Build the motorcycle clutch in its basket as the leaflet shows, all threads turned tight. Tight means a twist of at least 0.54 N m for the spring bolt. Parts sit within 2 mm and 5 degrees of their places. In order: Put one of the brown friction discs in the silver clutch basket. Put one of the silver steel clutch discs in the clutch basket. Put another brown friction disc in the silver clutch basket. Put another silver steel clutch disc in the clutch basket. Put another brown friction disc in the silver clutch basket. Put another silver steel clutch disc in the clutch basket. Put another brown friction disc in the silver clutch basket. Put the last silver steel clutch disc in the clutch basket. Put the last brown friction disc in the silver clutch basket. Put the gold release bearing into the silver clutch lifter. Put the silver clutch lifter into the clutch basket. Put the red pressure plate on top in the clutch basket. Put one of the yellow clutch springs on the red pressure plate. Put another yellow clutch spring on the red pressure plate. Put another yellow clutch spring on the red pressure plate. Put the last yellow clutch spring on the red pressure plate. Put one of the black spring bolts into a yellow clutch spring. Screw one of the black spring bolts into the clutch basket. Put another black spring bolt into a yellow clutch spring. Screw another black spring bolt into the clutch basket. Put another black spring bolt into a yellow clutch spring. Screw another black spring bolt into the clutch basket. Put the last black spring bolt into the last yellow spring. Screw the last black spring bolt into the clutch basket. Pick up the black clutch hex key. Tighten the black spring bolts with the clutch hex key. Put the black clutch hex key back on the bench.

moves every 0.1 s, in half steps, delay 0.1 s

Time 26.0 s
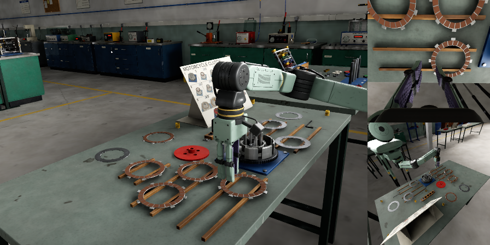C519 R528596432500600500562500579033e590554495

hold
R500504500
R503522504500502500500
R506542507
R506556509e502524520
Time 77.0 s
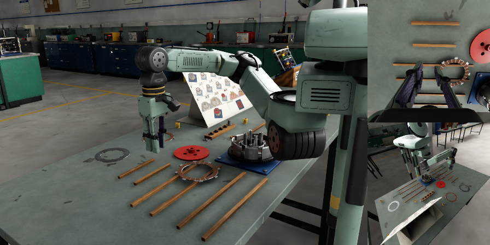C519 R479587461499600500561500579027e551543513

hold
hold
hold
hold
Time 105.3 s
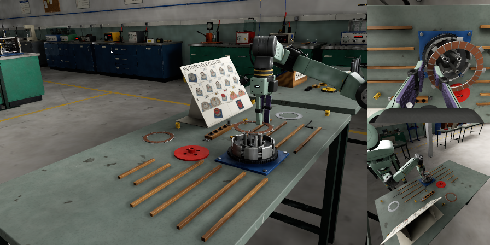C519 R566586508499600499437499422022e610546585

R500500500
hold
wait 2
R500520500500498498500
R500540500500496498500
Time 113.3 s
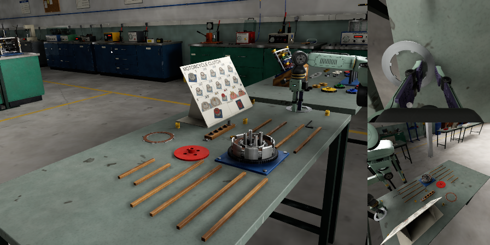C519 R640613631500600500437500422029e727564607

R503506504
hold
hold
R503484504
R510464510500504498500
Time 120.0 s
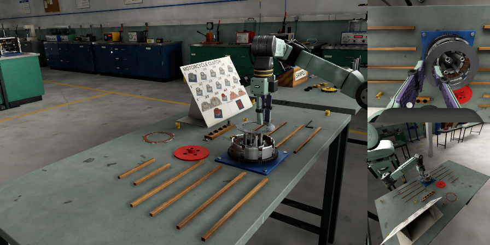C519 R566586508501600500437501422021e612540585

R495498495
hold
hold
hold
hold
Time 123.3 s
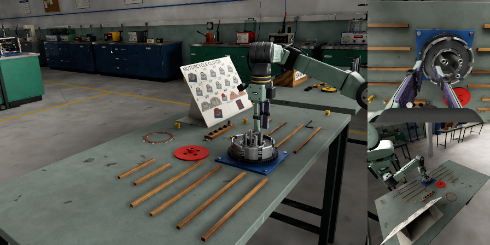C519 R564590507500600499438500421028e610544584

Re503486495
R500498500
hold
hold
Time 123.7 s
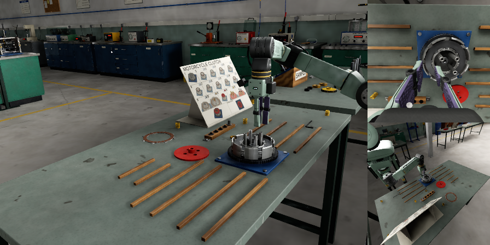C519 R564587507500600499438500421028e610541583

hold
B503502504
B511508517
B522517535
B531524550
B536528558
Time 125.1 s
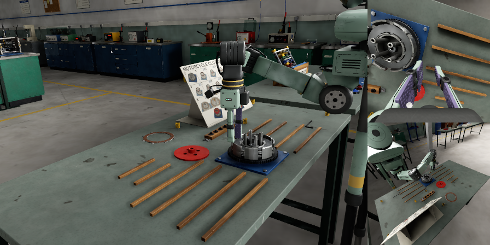C519 R536587474500600500460500408028e561541560

hold
hold
R484504520500518500505
R464508542500538500500
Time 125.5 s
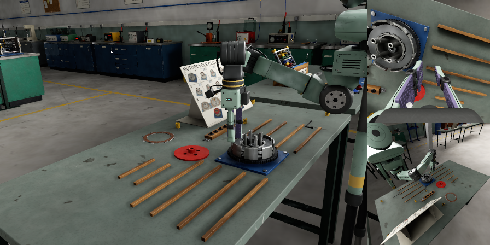C519 R536587475500600500459500409028e561541560

R446512564500560500500e520496539
R432516579500576500500e525492542
R424518587500582500500e524494540
R421518592500586500500e521498534
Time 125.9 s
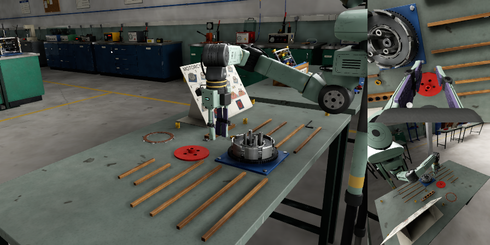C519 R523590489501600499421500439033e565541567

R423516591502586500500e515500525
R423516591502586502500e512502520
R420518590500586502500e507502513
R420518590500586502500e501504506
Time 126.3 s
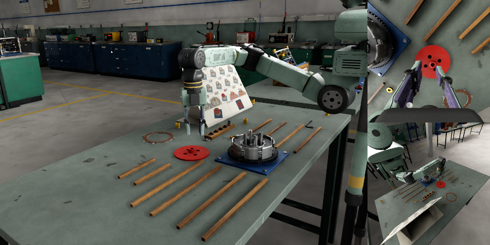C519 R503594512501600499400501509033e569541574

R423518591502586502500e496506499
R423518591502584502500e491512494
R425518585500580502500e485514487
R430516579500576502500e480516482
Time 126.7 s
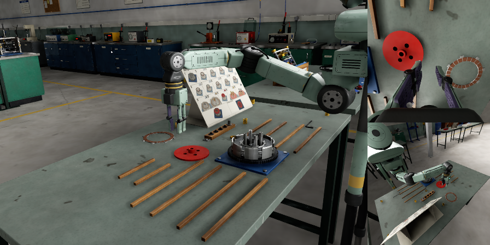C519 R488598529500600500421501561033e568543574

R445512562502560502500e481514479
R462508542502542502500e486510482
R482504520500520502500
R495502505500506502500
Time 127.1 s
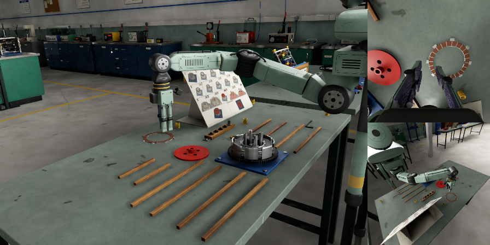C519 R478600542500600500451500587033e564546569

hold
hold
hold
hold
hold
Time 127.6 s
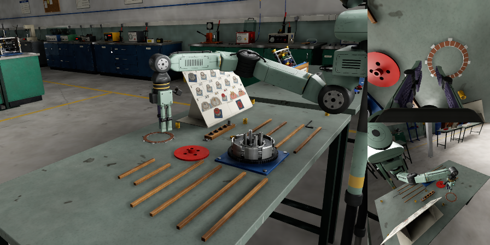C519 R478600542500600500452500588033e564547569

R500518498
R500538498
R500548500500500498500
R500548500
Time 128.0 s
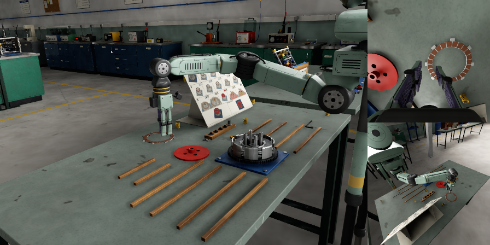C519 R478606542500600500452500588033e564549570

R500542500e499514504
R500532500
R500514500
hold
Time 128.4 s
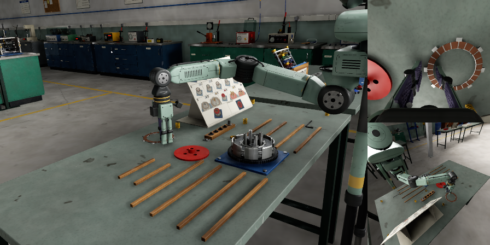C519 R478614542500600500452500588033e563552571

hold
R500502500500500500480
hold
hold
hold
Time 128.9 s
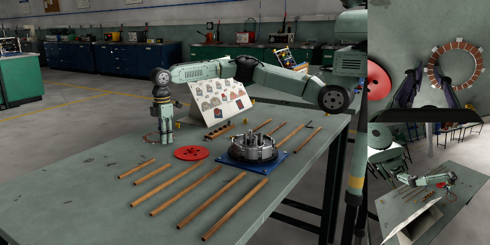C519 R478614542500600500452500588023e563552571

hold
hold
hold
hold
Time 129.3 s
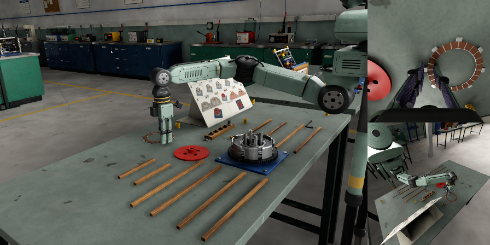C519 R478614542500600500452500588022e563552571

hold
hold
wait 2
R504482497500502500500
R512462489500506500500
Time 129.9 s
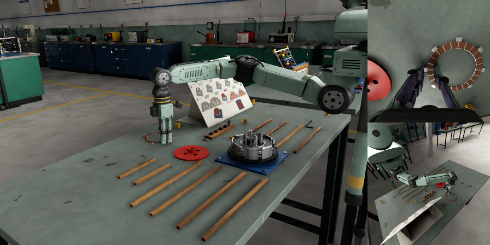C519 R478613542500600500452500588022e563552571

R536456468500518500500
R563462448500530500500e529456523
R579464435500538500500e532464528
R584464432500540498500e522492528
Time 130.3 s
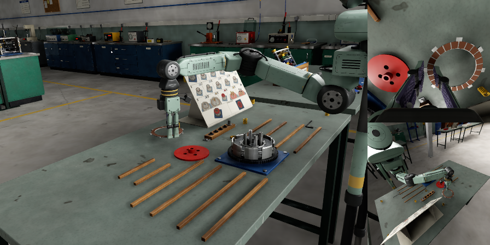C519 R488604533499600500467499595022e567546574

R586464429500542498500e517496521
R587462427500542498500e513494514
R585462428498542498500e509490506
R584464430497542496500e506486501
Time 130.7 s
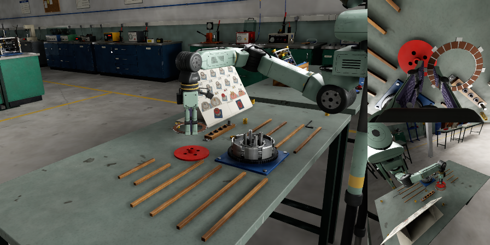C519 R507596517499600500498500600022e572543579

R586466429499542496500e499494494
R587468425500542498500e498488488
R589474425500542498500e491494484
R589478425500544498500e488494480
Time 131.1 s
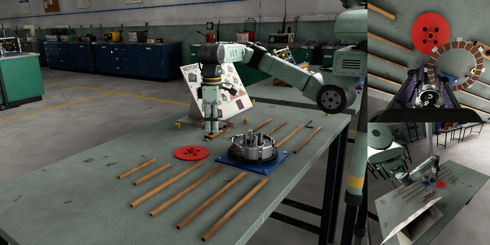C519 R528588500499600500534500594022e572540578

R585486428500542498500e489486474
R577490435500538498500e482496471
R561492449498530498500e483504477
R540496465498520498500
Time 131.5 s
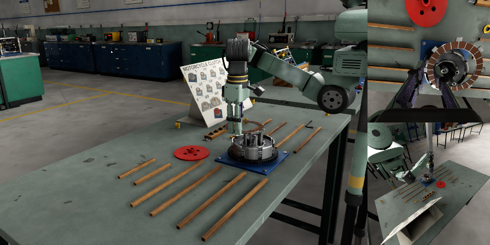C519 R543586487500600500557500582022e570538573

R521498481500510498500
R507500493
R502500498500500500500
R500500500
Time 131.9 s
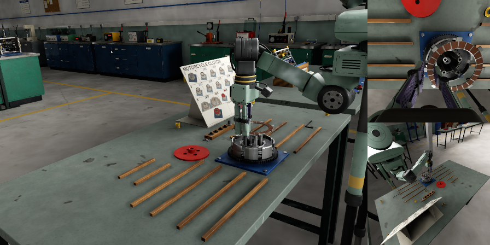C519 R547586484500600500562500578022e569538571

hold
hold
hold
R500520500
R500540502
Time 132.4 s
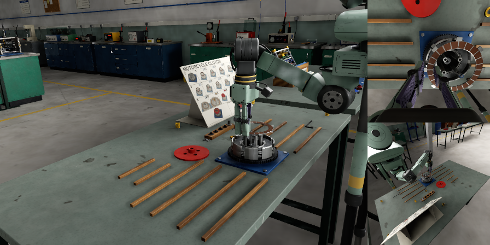C519 R547587484500600500562500578022e569538571

R500546502
R500540502
R502534500
R500528500
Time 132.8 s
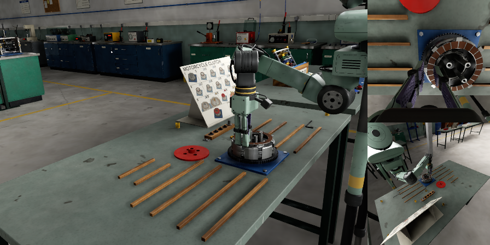C519 R547596484500600500562500578022e567542572

R500516500
hold
hold
hold
hold
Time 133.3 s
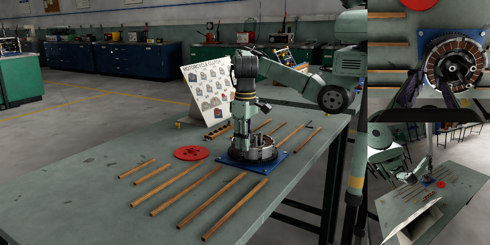C519 R547599484500600500562500578022e567543572

R500500502500500500510
R500500502500500500505
hold
hold
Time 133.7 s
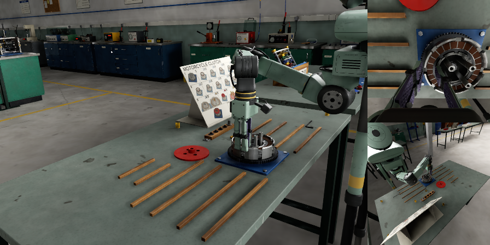C519 R547599484500600500562500578028e567544573

hold
hold
R500488498
R500464498
R500450500e509472496
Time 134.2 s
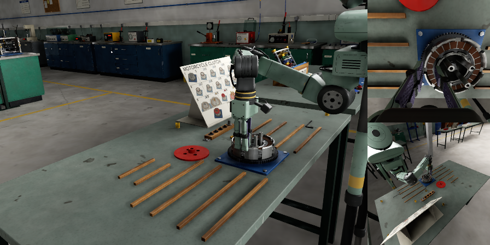C519 R547598484500600500562500578027e567543572

R500450502
R500462500
R500484500
hold
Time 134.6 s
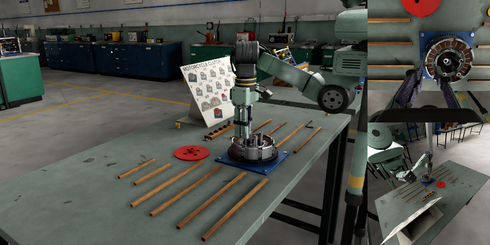C519 R547587484500600499562501578027e569538572

hold
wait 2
R501502524500502500513
R501502553500506500500
R501504586500510500500
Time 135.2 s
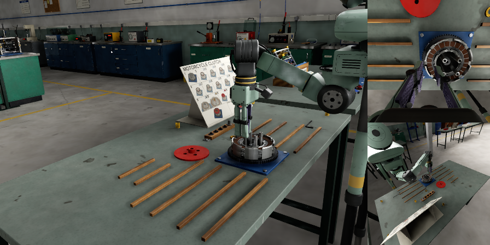C519 R547587486500600500563500578027e570538573

R501508604500514500500
R501514616500516500500
R502520620502514498500e578526582
R502526618502514498500
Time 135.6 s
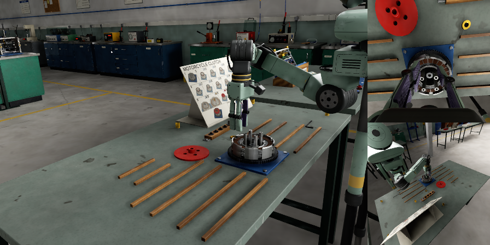C519 R547589508499600499570501571040e582543591

R501530614502514500500
R502534610502514500500
R502536602502512500500
R502530579502510500500
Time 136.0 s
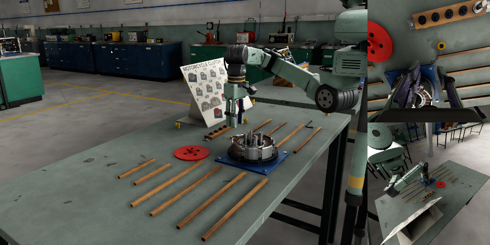C519 R548595533500600499577501564040e599551605

R500520551502506500500
R499510525
hold
hold
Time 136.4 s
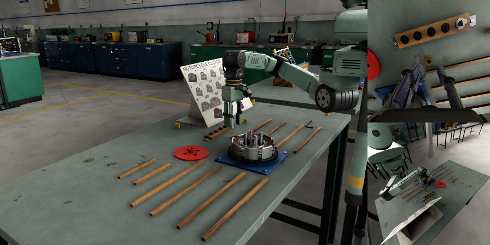C519 R548600545500600500580500560040e608556611

hold
hold
hold
hold
R500520500e502502502
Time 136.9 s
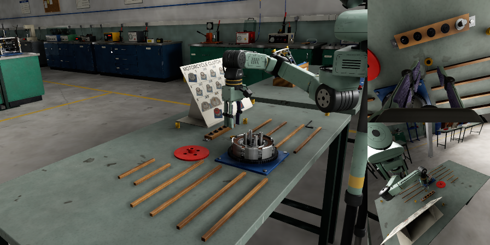C519 R548600545500600500580500560040e608556610

R500538500500502500500
R500550500
R498548500
R500540500498500500500
